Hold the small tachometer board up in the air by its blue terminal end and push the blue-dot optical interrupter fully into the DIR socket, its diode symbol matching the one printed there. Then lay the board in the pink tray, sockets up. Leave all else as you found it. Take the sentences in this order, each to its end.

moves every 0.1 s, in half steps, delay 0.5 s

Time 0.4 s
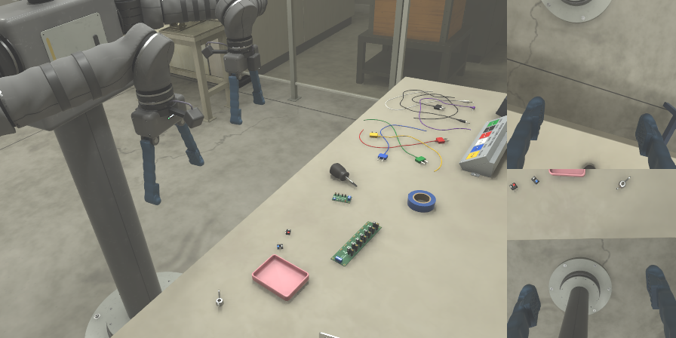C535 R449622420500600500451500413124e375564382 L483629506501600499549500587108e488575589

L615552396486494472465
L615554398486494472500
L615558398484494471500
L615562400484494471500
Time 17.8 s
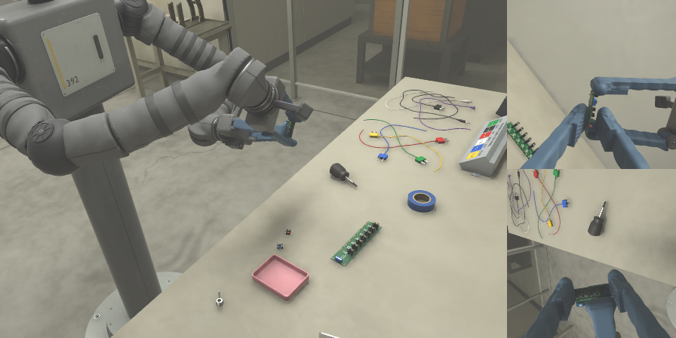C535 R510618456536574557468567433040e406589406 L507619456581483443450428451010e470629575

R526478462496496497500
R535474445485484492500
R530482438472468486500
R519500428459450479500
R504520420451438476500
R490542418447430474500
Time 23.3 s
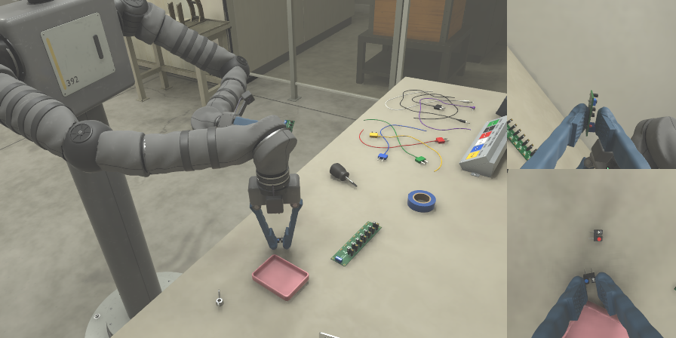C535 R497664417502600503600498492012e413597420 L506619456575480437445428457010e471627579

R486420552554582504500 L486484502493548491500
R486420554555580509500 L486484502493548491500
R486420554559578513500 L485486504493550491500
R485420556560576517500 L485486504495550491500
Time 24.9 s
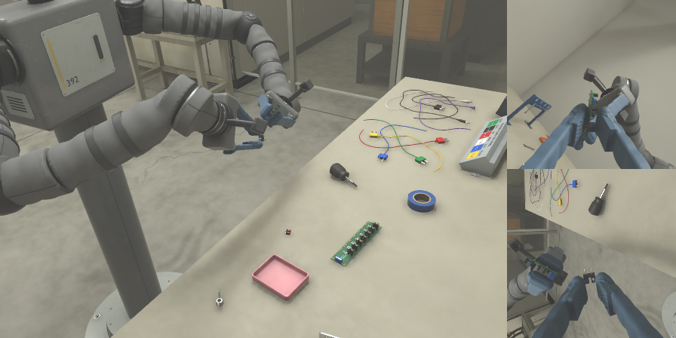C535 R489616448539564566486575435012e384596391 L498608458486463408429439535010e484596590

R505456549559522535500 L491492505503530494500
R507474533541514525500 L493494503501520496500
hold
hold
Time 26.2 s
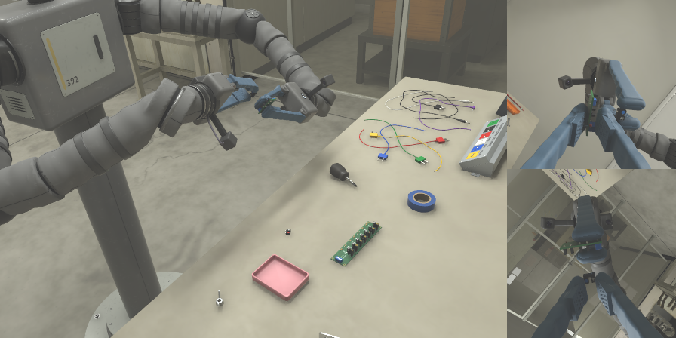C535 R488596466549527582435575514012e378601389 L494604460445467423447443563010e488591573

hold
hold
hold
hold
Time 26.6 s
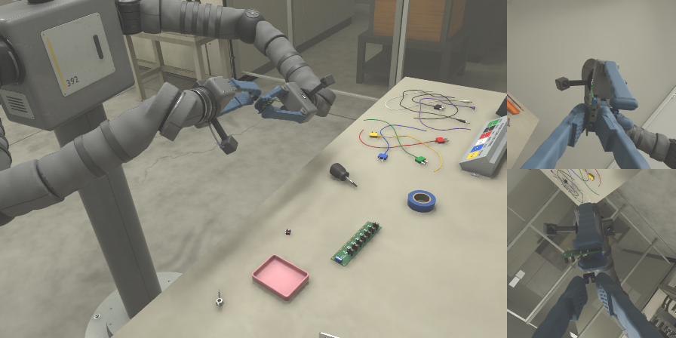C535 R489597465552527581435575516012e378602389 L494604460445467423447443563009e488591573

R500500498
R502500498
R503502496
R505502497
R503504496
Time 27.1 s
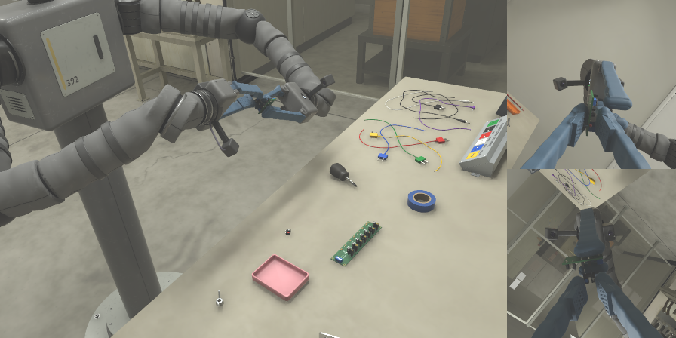C535 R490598464553528580436575516012e378602389 L494604460445467423447443563009e488591573

R503504496
R503506496
R505506495
hold
hold
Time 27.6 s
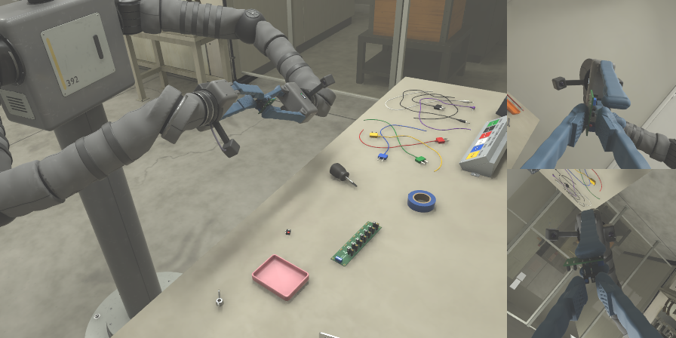C535 R490599463553528580436575516012e378602389 L494604460445467423447443563009e488591573

hold
hold
R503504494
R505506493
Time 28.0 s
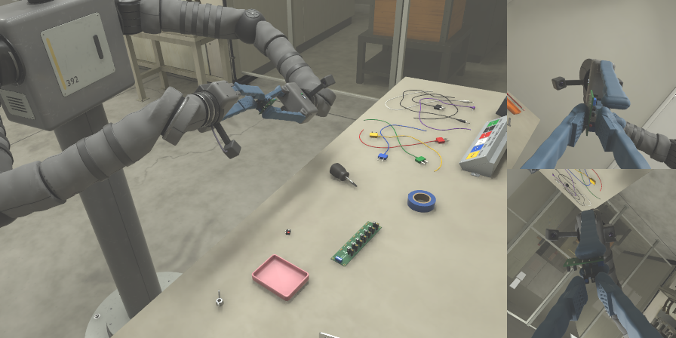C535 R491599463552528581436575516012e378602390 L494604460445467423446443562010e488591573

R507508493
R507508491
R507510491
R508510489
R510512489
R510512489
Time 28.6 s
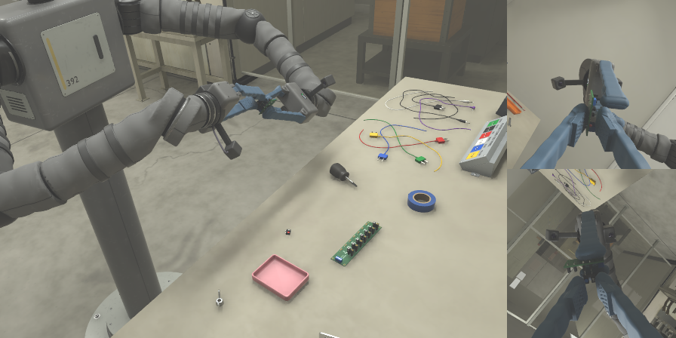C535 R491599463552528581436575516012e379602390 L494604460446467423446443562010e488591573

hold
hold
hold
R505510491
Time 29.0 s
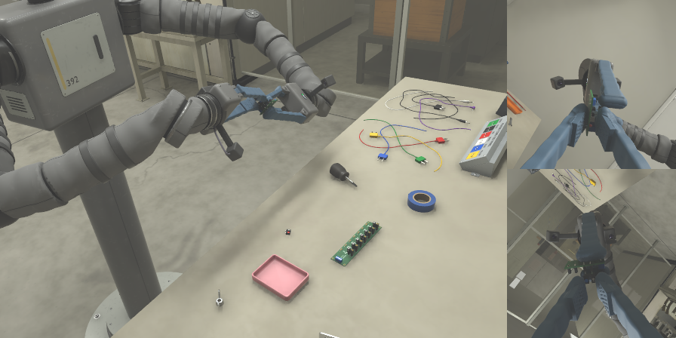C535 R492600462552527581436575516012e379603390 L494605460446467423446443562010e488591573

R508510489
hold
R508510489
hold
hold
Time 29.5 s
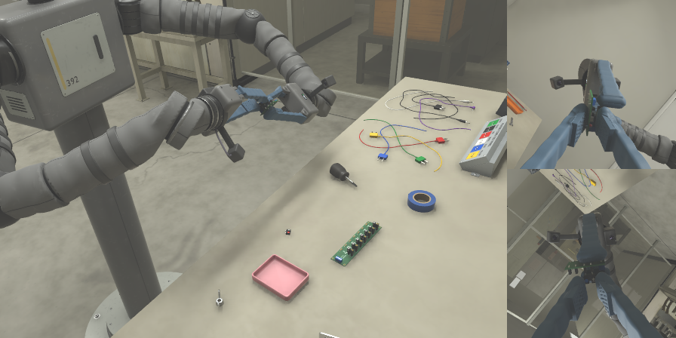C535 R492600462552527581436575516012e379603390 L495605460446467422446442561010e488591574

R508510489
R508512487
hold
hold
R508510489498504502500
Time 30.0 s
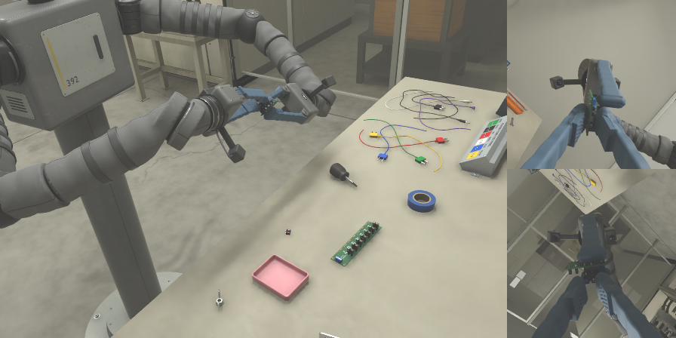C535 R492600462552527581436575516012e380603391 L495605460446468422446442561010e488591574

hold
hold
R506510489
R503508492
R496500497
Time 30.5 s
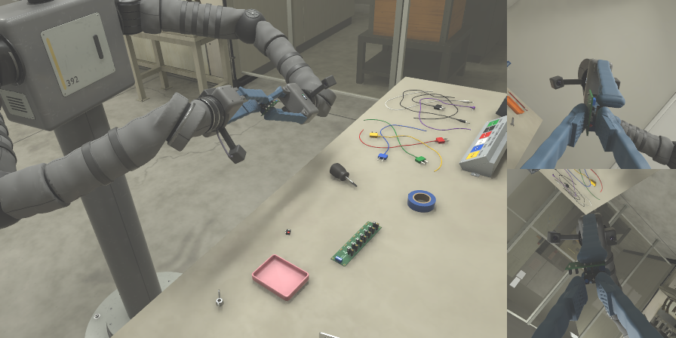C535 R492600462552527581436575516012e380603391 L495605460447468422446442561010e488591574

R494496501
R491494503
R493494503
hold
hold
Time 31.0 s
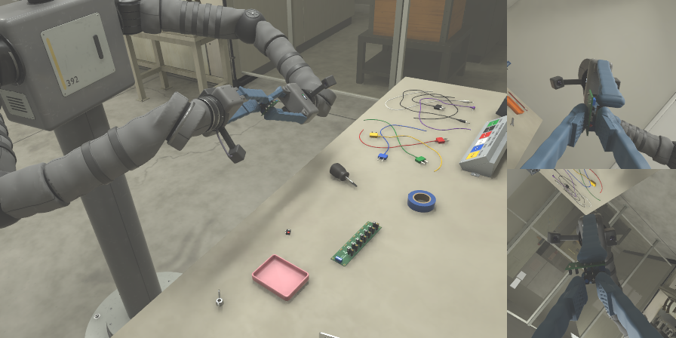C535 R492600462552527581435575516012e380603390 L495605460447468422446442561010e488591574

hold
R500500500500500500510
R500500500500500500507
hold
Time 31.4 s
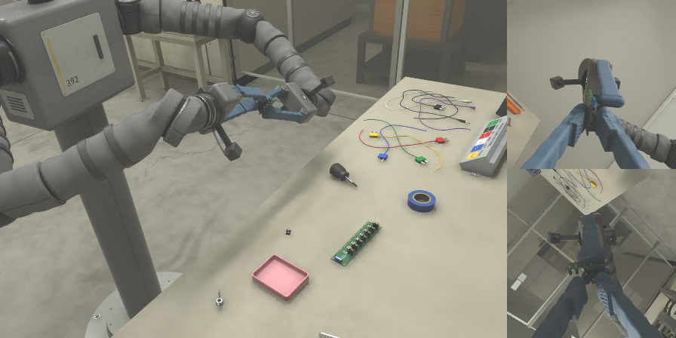C535 R491600462553528580435575517012e378602390 L494604460445467423446443562010e488591574

hold
hold
hold
hold
hold
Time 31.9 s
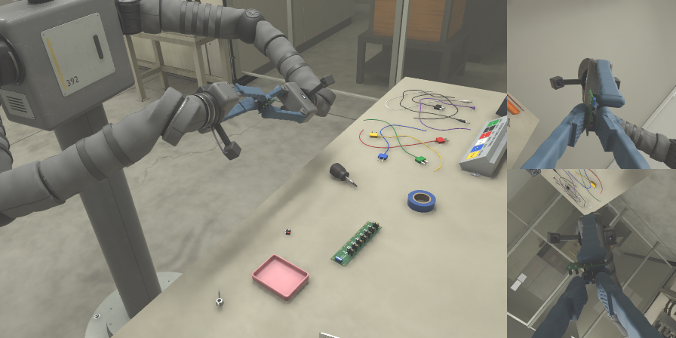C535 R491599462553528580435575517012e378602389 L494604460445467423447443563010e488591574

R498498502502496500500
R497498504504490503500
R497496504506488503500
R497496504506488503500
R497496504
hold
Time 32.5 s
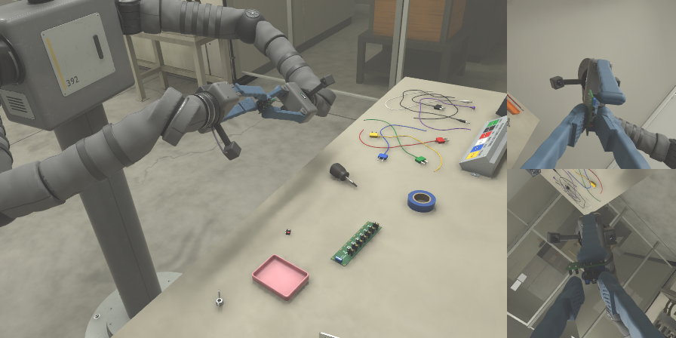C535 R491599462553528580435575517019e378602389 L494604460445467423447443563010e488591573

hold
hold
R502500500
R502502500500500500481
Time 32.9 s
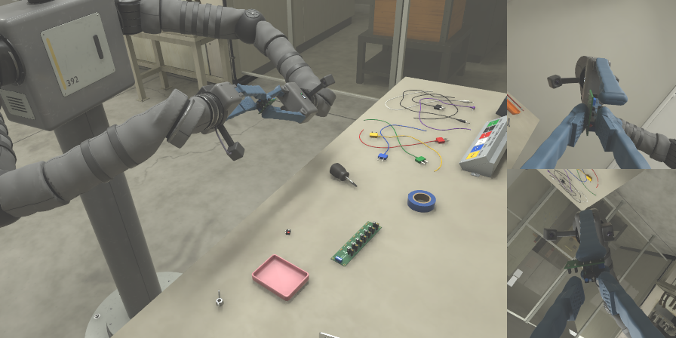C535 R491599462549527583434573515019e380602391 L494604460445467423447443563010e488591573

hold
hold
hold
hold
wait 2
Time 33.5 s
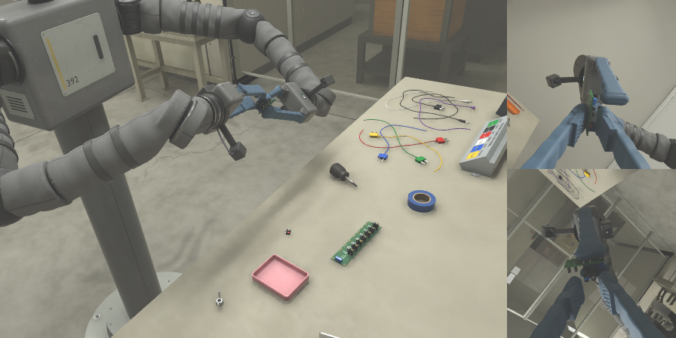C535 R491599463547527584433573514019e381603391 L494604460445467423447443563010e488591573

hold
R502502498
R503504496
R505506495
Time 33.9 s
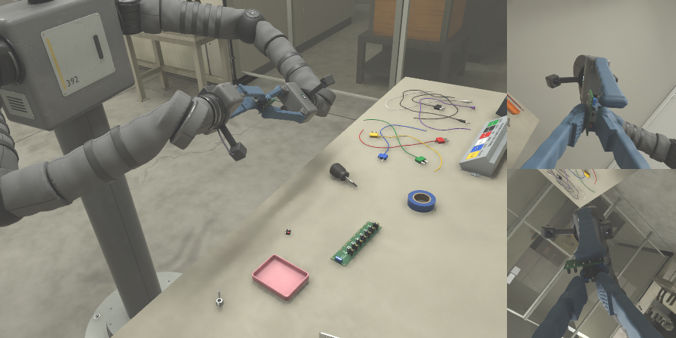C535 R491599463547527584433573514011e381603391 L494604460445467423447443563010e488591573

R505506495
R507508493
R507508493
R507510491
R507510491
R510512489
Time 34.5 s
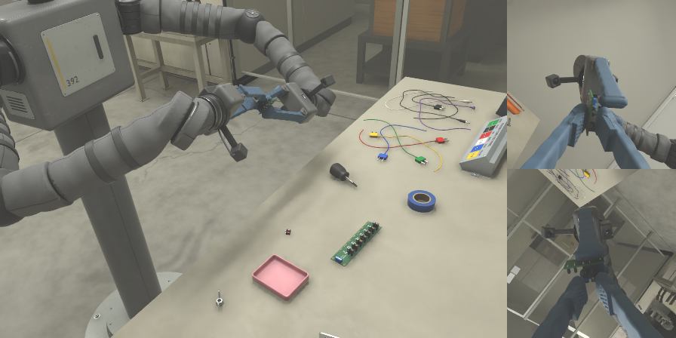C535 R491599463547526584433573514011e381603391 L494604460445467423446443562010e488591573

R507510491
R507510491
hold
hold
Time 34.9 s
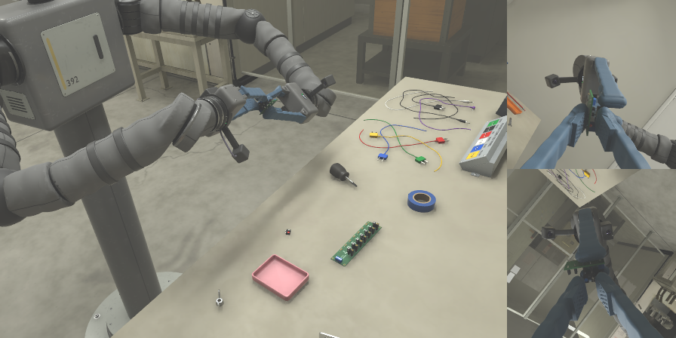C535 R492600462546526585433573514011e382603392 L494604460446467423446443562010e488591573

R508510489
R508512489
hold
R508512489
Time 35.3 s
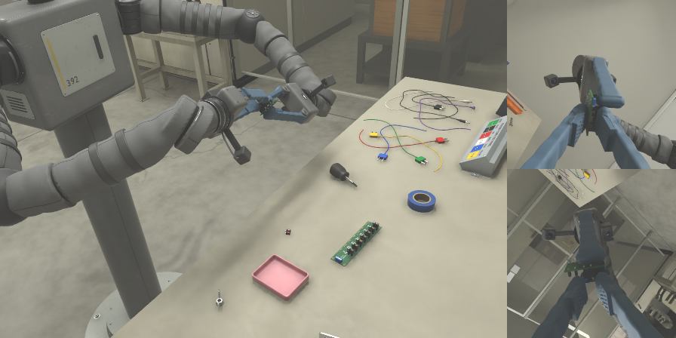C535 R492600462546526585433573514011e382603392 L494605460446467422446443562010e488591573

hold
hold
R508512487
R508514487
R510514485
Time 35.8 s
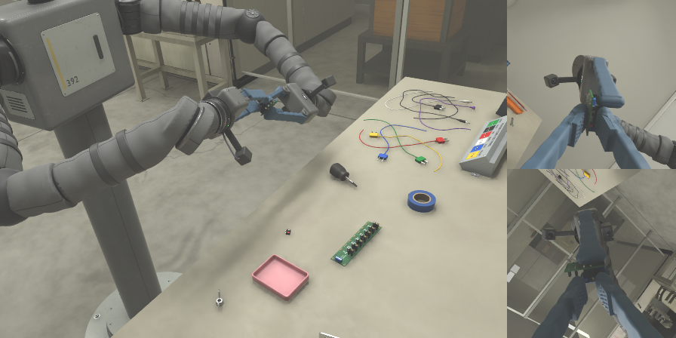C535 R492600462546526585433573514011e382604392 L495605460446468422446442561010e488591573

hold
hold
hold
hold
R499504494
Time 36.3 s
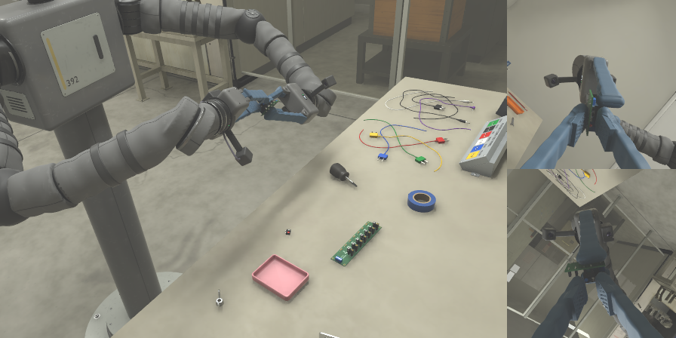C535 R493601462546525585433573514011e383604393 L495605460447468422446442561010e488591574

R494498499
R490494502
R491494503e490488488
hold
R498496502
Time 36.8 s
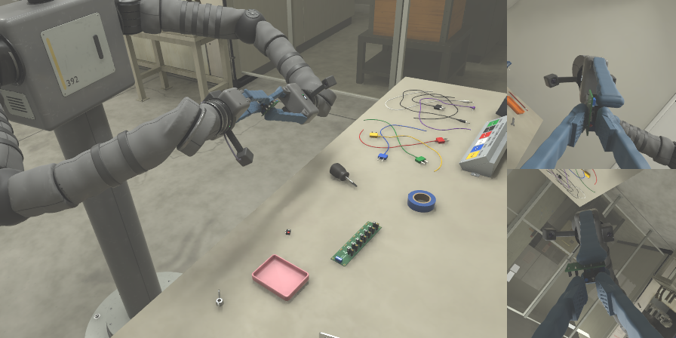C535 R493601462546525585433573514011e383604393 L495605459447468422446442561010e488591574

hold
hold
hold
hold
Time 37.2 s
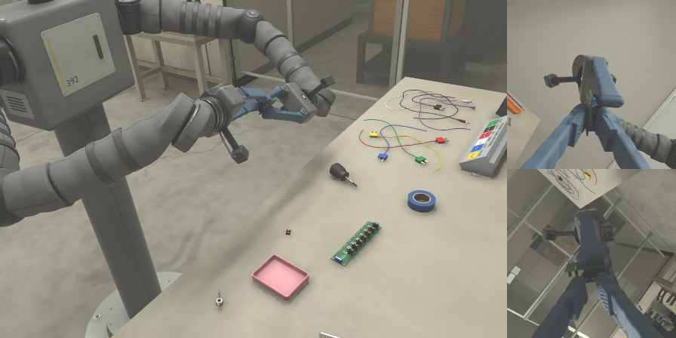C535 R491600462547526584433573514011e381603391 L494604460445467423447443562010e488591573

R498500502
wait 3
L502500500500500500517
hold
hold
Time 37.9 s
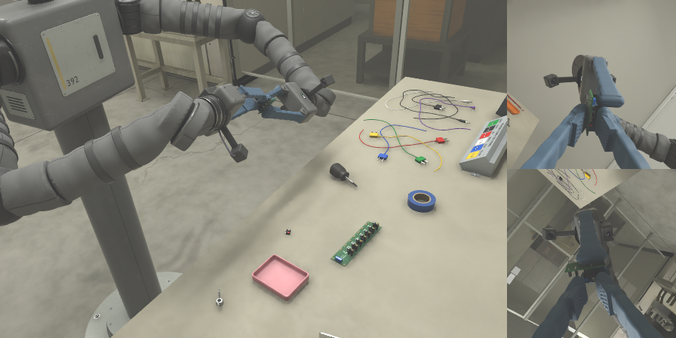C535 R491599462547527584433573514011e381602391 L493604460445467423447443563010e488591574

hold
hold
hold
hold
hold
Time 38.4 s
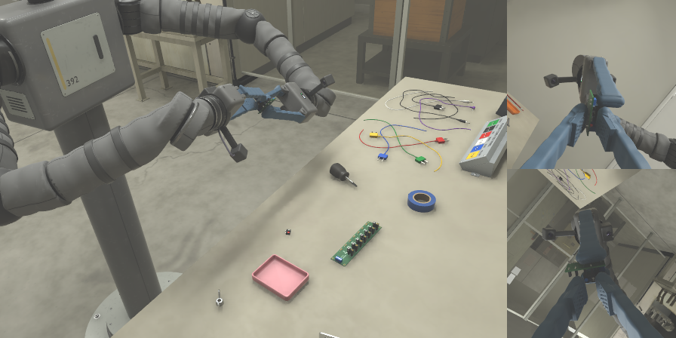C535 R491599462547527584433573514011e381602391 L493604460445467423447443563011e488591573

R490494484500502500500 L513508518
R483492463501504504500 L528518539
R480504430506514513500 L545528560
R485522403510526524500 L550530568
R494546384515536531500 L548530566
R501564375519542533500 L541526559
R509576374521544534500 L528518539
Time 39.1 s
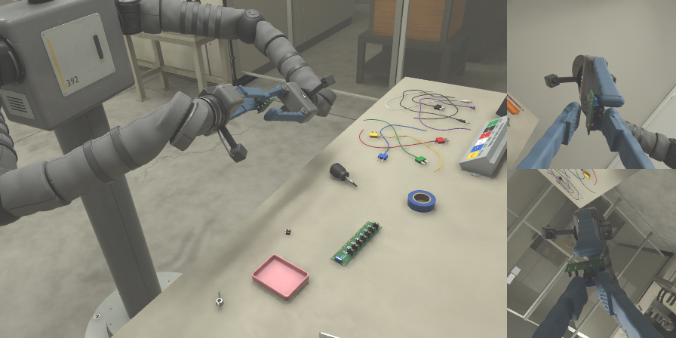C535 R491599462547527584433573514011e381602391 L494604460445467423447443563027e488591573

R515586375523546534500
R519590377525546532500 L505502507
R521594380527548533500
R520598384528548531500
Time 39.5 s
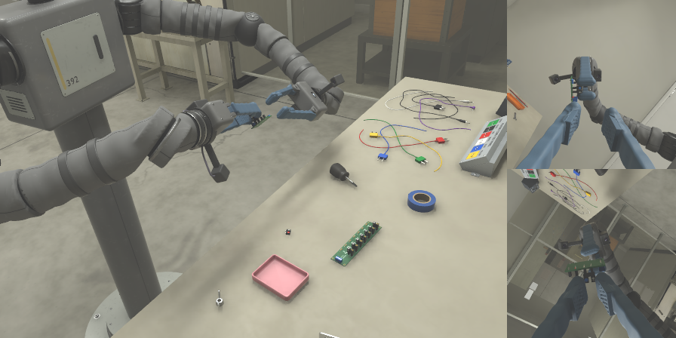C535 R488603447555528578428563528011e373601386 L502609471445467423446443563027e487594576

R521602388530548529500
R521606392531548525500
R522608396531548523500
R520608408531546521500
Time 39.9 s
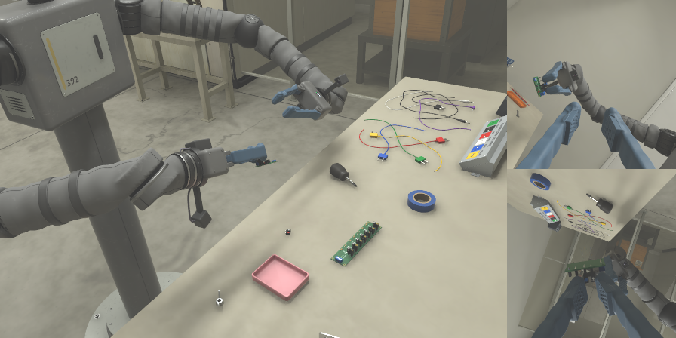C535 R491614429566530569427547550011e364602384 L505611475445467423447443563027e486596577

R518604422529542519500
R513592441524536514500
R508576461519530509500
R505550481513520506500e499514508
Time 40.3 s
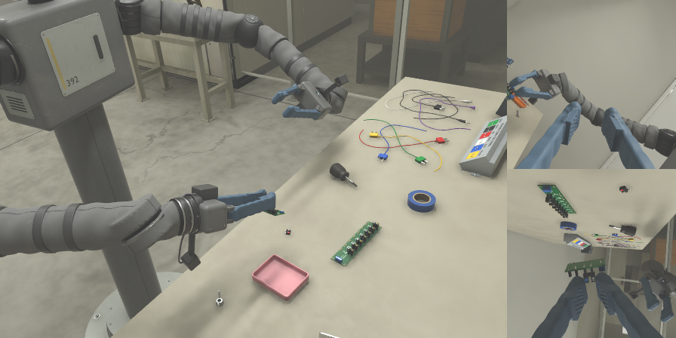C535 R495632409578532554439523576011e361606384 L505611475445467423447443563027e486596577

hold
R501510496
hold
hold
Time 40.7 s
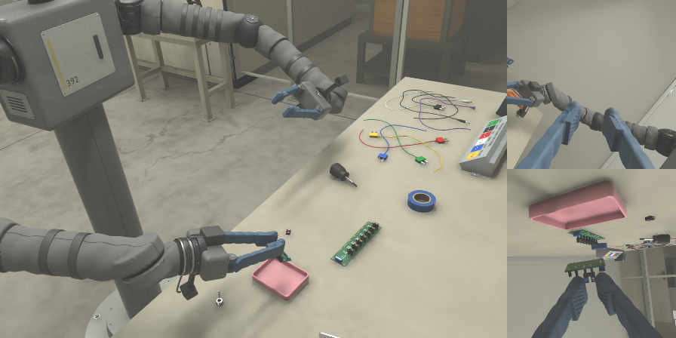C535 R497648397585532541455504589011e361612387 L505611475445467423447443563027e486596577

R500500500
R500502502
R499512508
R498524514
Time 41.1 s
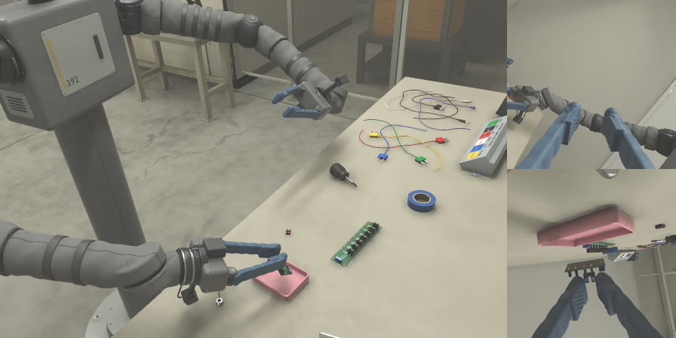C535 R498652396587532537461500592011e361614388 L505611475445467423447443563027e486596577

R498536516
R496542510
R497540506498500500500
R498532502
R498522500
R496514497
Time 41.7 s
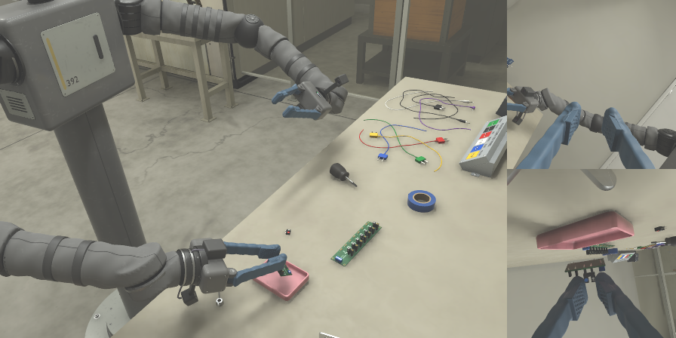C535 R498654396587532537461500592011e361615388 L505611475445467423447443563027e486596577

R492510497
R492508497
R492508497
R494510497
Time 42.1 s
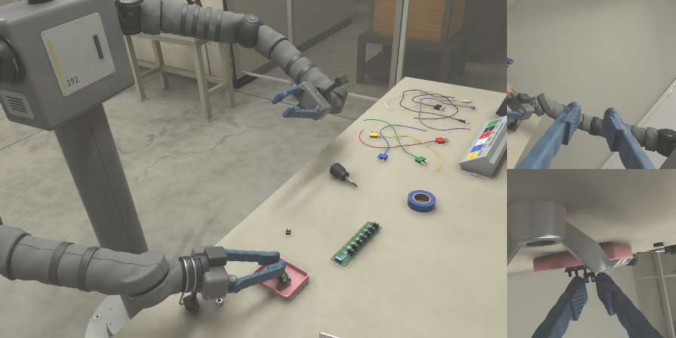C535 R497660398587532537461500592011e361619391 L505611475445467423447443563027e486596577

hold
hold
hold
R498506500500500500513
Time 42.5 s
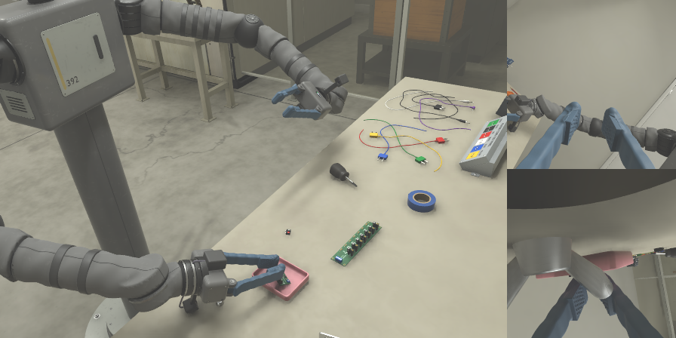C535 R497662397587532536461500592011e361620391 L505611475445467423447443563027e486596577

hold
hold
hold
hold
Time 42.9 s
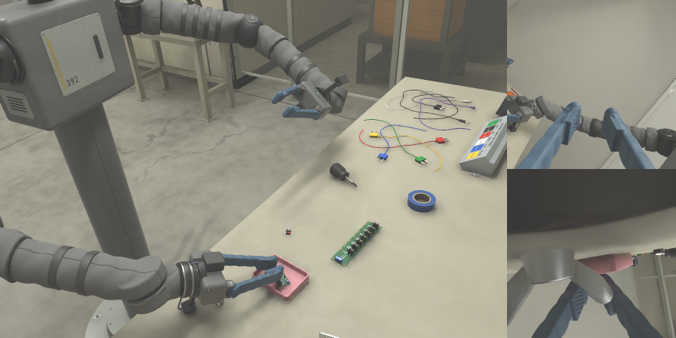C535 R496662397587532537461500592011e360620392 L505611475445467423447443563027e486596577

hold
hold
hold
R500478500500500500526
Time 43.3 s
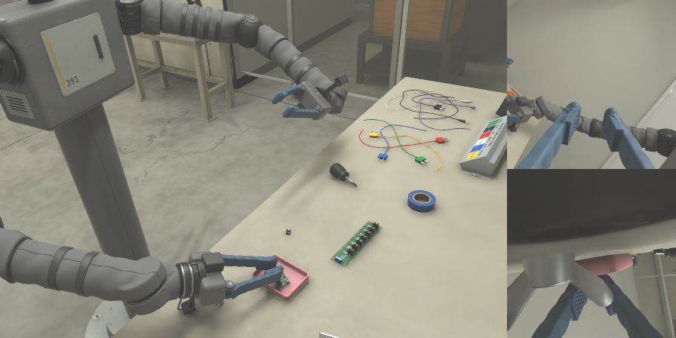C535 R496662397588531537461500592011e360621392 L505611475445467423447443563027e486596577

R500456500
R492426497
R481408493
R468402487
R460402484
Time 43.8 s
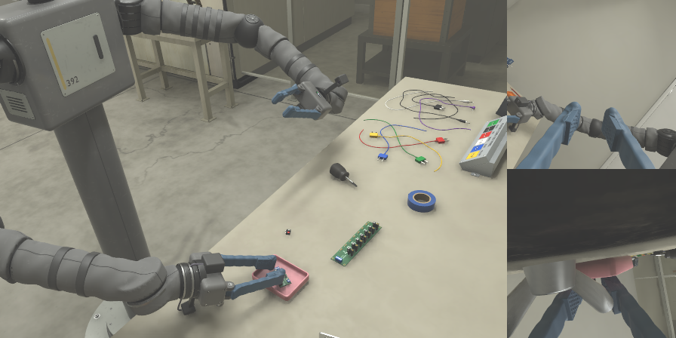C535 R496663397587532537461500592025e360621392 L505611475445467423447443563027e486596577

R460416484
R464432486
R475456490
hold
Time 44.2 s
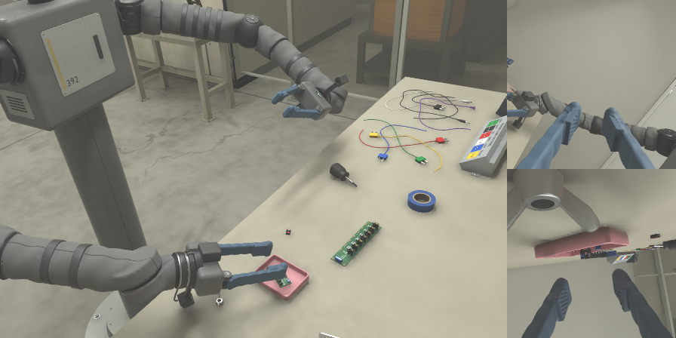C535 R495654397588532536462500592051e357615388 L505611475445467423447443563027e486596577

hold
hold
hold
R500500500
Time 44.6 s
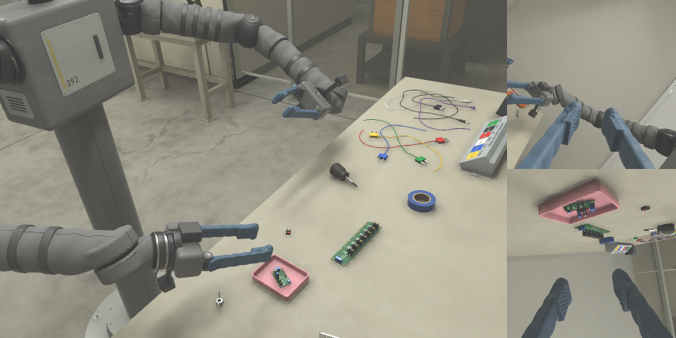C535 R489641394588532536462500592051e350606382 L505611475445467423447443563027e486596577

hold
hold
hold
hold
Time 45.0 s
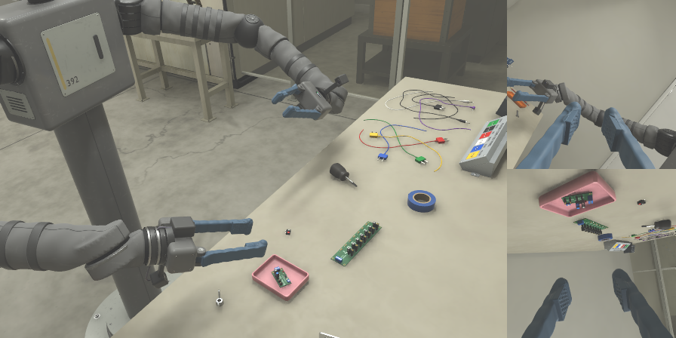C535 R487637393587532536461500592051e348605381 L505611475445467423447443563027e486596577

hold
hold
hold
hold
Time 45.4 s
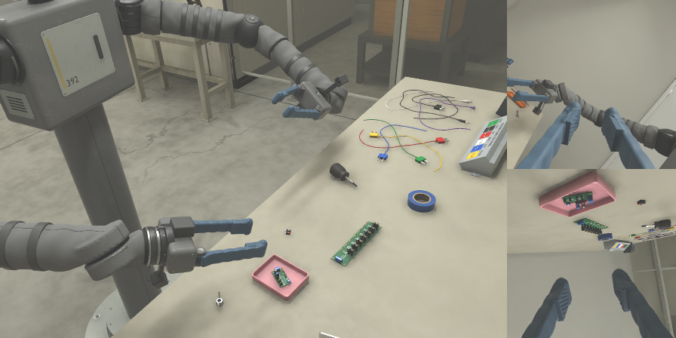C535 R487637393587532537461500592051e348605381 L505611475445467423447443563027e486596577

hold
hold
hold
hold
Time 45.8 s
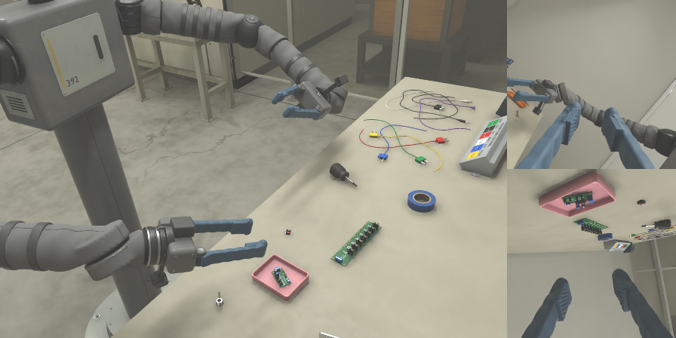C535 R487637393587532537461500592051e348605381 L505611475445467423447443563027e486596577

done
